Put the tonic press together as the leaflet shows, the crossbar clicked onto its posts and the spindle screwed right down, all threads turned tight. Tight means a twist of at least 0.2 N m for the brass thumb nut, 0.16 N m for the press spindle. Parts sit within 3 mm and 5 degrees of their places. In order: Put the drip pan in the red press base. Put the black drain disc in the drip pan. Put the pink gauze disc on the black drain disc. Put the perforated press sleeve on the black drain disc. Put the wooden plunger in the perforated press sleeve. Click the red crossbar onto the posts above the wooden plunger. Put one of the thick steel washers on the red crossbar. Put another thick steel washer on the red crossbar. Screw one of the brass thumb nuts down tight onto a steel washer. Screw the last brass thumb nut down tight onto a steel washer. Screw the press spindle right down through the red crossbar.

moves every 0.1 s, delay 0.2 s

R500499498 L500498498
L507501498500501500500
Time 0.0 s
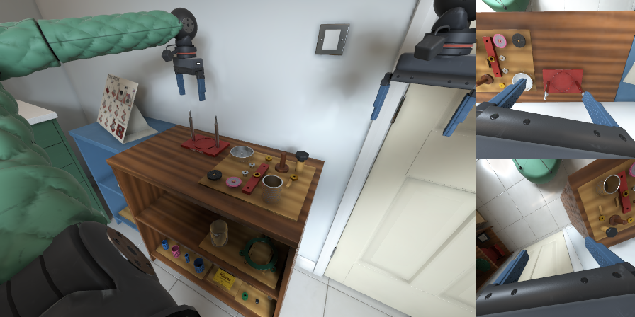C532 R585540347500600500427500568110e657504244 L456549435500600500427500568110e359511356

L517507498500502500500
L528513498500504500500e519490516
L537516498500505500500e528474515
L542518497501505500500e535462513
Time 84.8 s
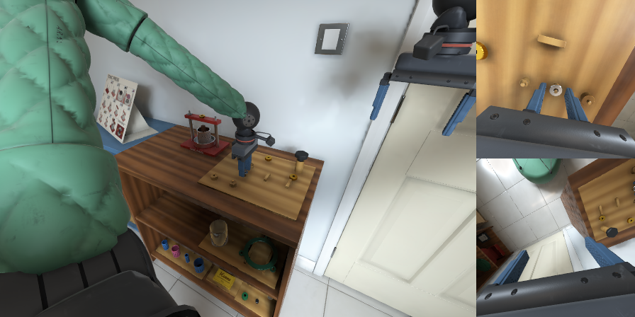C532 R585540347500600500427500568110e657504244 L504609399500600500451500413037e408475370

hold
L500498499500500500500
hold
hold
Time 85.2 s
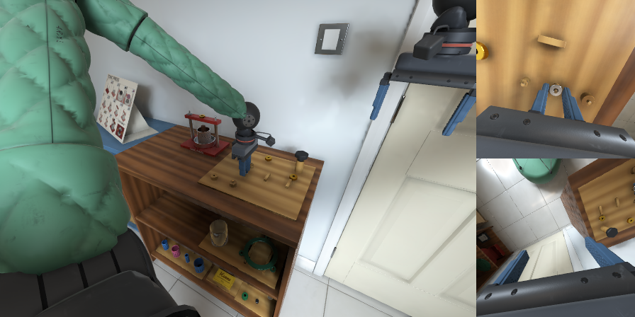C532 R585540347500600500427500568110e657504245 L504609399500600500451500413023e408475370

hold
L499485499
L498471502
L493457510
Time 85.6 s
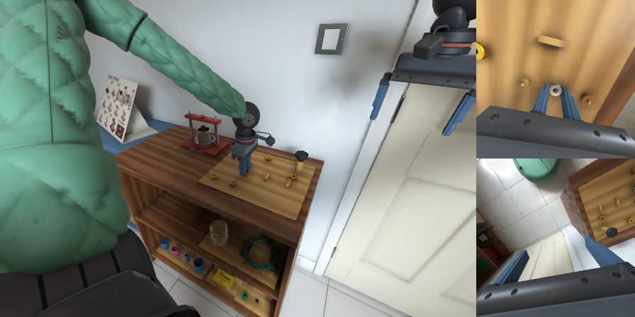C532 R585540347500600500427500568110e657504244 L504608399500600500451500413023e408475370

L487449520
L481449531
L476453539
L473462545e487506497
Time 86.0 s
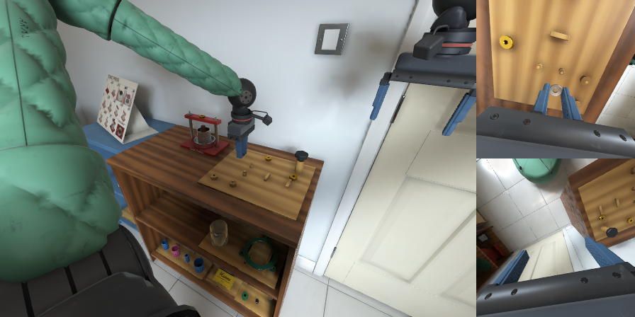C532 R585540347500600500427500568110e657504245 L500590406501600500451500413023e399474364

L471467549e493507501
L470470551e495509504
L469473550
L470477549
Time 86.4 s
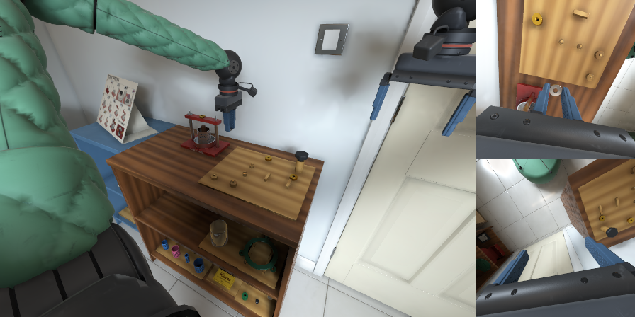C532 R585540347500600500427500568110e657504245 L489574426501600500451500413023e389476360

L472482547
L480496534
L487506521
L494510508
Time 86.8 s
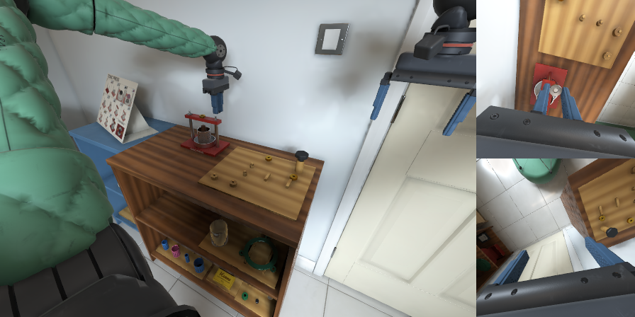C532 R585540347500600500427500568110e657504244 L477566447501600499451500413023e386481361

L498506501
L500502498
hold
hold
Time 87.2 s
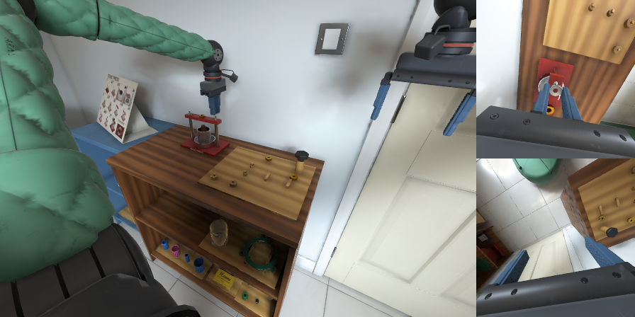C532 R585540346500600500427500568110e657504244 L475570450500600500451500413023e386483363

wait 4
L500499499
L500500499
L500502499
L500503498
